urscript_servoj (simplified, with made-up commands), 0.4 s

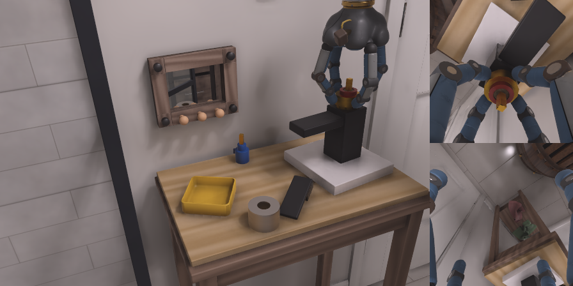R joints 52 45 -106 114 43 -97 -23, 496 -89 167, 0 0 -100, 0 100 0, 195, tips 0 -110 179, 109 0 179, 0 109 179, -109 0 179. L joints -56 40 81 99 -40 -102 -138, 641 222 193, 0 0 -100, 26 96 0, 51, tips 0 35 179, 35 0 179, 0 -35 179, -35 0 180. Torso joints 541. Base. Camera 112 815 485, 79 -39 -46, -48 -88 -7
right: servoj([0.8996, 0.7825, -1.8499, 1.9983, 0.7501, -1.6870, -0.4065])
right: rq_move(0)
right: set_thumb([0.000, -0.110, 0.179])
right: set_index([0.109, 0.000, 0.179])
right: set_middle([0.000, 0.109, 0.179])
right: set_ring([-0.109, 0.000, 0.179])
left: servoj([-0.9777, 0.6929, 1.4138, 1.7253, -0.7027, -1.7835, -2.4083])
left: rq_move(189)
left: set_thumb([0.000, 0.035, 0.179])
left: set_index([0.035, 0.000, 0.179])
left: set_middle([0.000, -0.035, 0.179])
left: set_ring([-0.035, 0.000, 0.180])
set_torso([0.541])
set_base([0.000, 0.000, 0.0000])

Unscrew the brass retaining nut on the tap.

right: servoj([0.8996, 0.7831, -1.8488, 2.0003, 0.7511, -1.6888, -0.4058])
left: servoj([-0.9936, 0.8465, 1.5670, 1.7247, -0.8534, -1.6713, -1.7277])
left: rq_move(214)
left: set_thumb([0.000, 0.022, 0.173])
left: set_index([0.018, 0.000, 0.172])
left: set_middle([0.000, -0.019, 0.172])
left: set_ring([-0.017, 0.000, 0.171])
set_torso([0.540])
